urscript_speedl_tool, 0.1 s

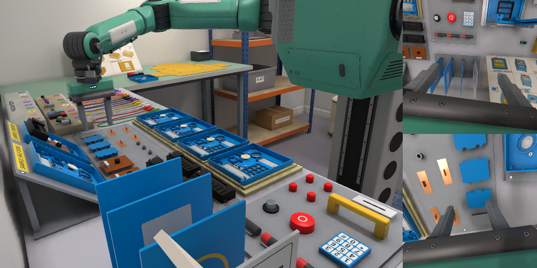R -303 259 770, 0 100 0, -83 0 -56, 57. L 106 14 246, 0 100 0, 47 0 -88, 110. Camera 307, -2 37 93, 100 5 0

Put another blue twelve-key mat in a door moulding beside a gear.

speedl(in_tool([0.003, 0.048, 0.044, 0.00, 0.00, 0.00]), a=5) # right
rq_move(123) # right
speedl(in_tool([0.000, 0.000, 0.000, 0.00, 0.00, 0.00]), a=5) # left
rq_move(0) # left
